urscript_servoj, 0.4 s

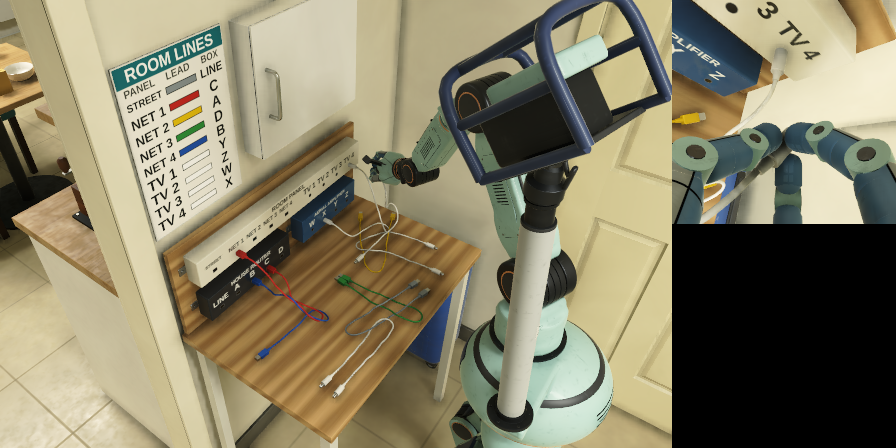R joints 24 23 123 4 -31 61, 552 -262 250, 77 -40 -50, -18 -89 43, 8, tips 0 -10 147, 8 5 147, -12 11 147. Torso joints 301. Base. Camera -186 913 1200, 46 -61 -64, -80 -60 -1
servoj([0.4137, 0.3928, 2.1504, 0.0653, -0.5397, 1.0661])
rq_move(240)
set_thumb([0.000, -0.010, 0.147])
set_index([0.008, 0.005, 0.147])
set_middle([-0.012, 0.011, 0.147])
set_torso([0.301])
set_base([0.000, 0.000, 0.0000])

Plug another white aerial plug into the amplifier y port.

servoj([0.4801, 0.5352, 2.1312, -0.4618, -0.6227, 1.3163])
rq_move(255)
set_thumb([0.000, -0.003, 0.143])
set_middle([-0.006, 0.000, 0.142])
set_base([0.000, 0.000, -0.0002])
